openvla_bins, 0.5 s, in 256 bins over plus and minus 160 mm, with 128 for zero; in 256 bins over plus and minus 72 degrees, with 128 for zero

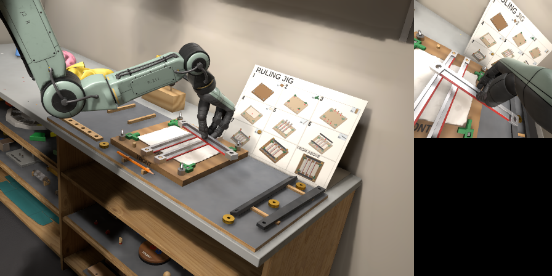R 6 -14 1289, -20 91 36, 78 -7 62, 4, tips 20 43 148, 30 67 149, 9 66 149, -14 52 67. Base. Camera 1406, 12 -90 -42

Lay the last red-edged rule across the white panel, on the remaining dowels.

97 116 153 133 84 107 0 128 128 128 128 128 128 128 128 128 128 128 128 128 128 128
